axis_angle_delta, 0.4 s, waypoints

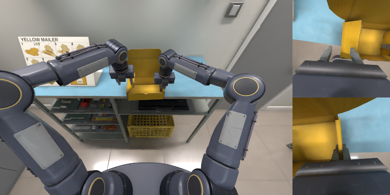R 561 -101 31, 9 1 -100, 5 -100 0, 9. L 529 115 116, 30 1 -95, 5 -100 0, 56. Base. Head 0 49. Camera 51 0 534, 66 0 -75, 0 -100 0

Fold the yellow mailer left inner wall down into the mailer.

right position: 0.0 0.0 -0.1; rotation: 0.51 0.04 0.86 0.2; gripper: 0.1
left position: 2.1 -2.1 -3.7; rotation: -0.03 1.00 0.00 10.3; gripper: 5.6
base: 0.0 0.0 0.0
head: -0.1 0.0
